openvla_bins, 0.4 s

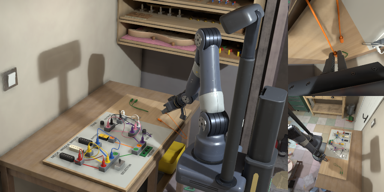R 114 82 2089, -50 38 78, -76 25 -60, 11. Base. Camera 1035, 5 -90 -43

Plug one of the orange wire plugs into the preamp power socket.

130 96 113 128 128 128 1 128 128 128
